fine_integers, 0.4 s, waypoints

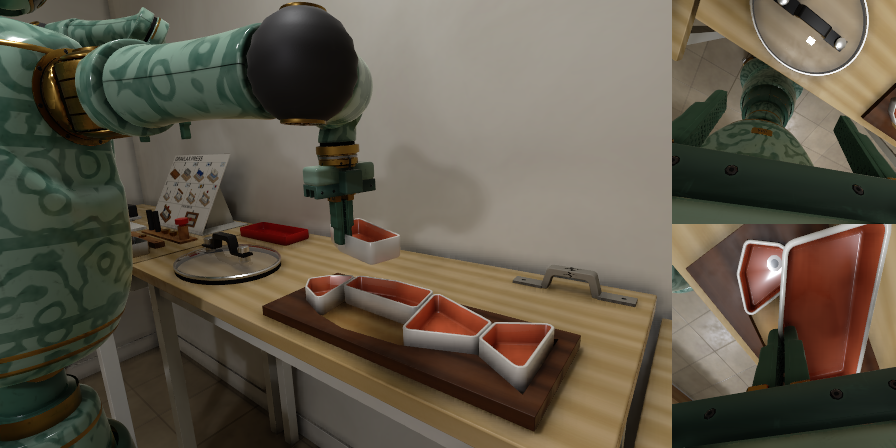R 272 -460 140, 1 0 -100, 80 -60 0, 4. L 349 -19 331, 0 0 -100, 0 -100 0, 110. Base. Camera -314 -704 309, 89 39 -23, 39 -92 -7
27171,-45956,14023,-28065,-14092,-119,370,34870,-1852,33150,-31415,-3,27,11000,0,0,0

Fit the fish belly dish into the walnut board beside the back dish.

19559,-49432,11340,-25773,-18009,-28,0,34786,-1830,33092,-31411,0,8,11000,1,8,3
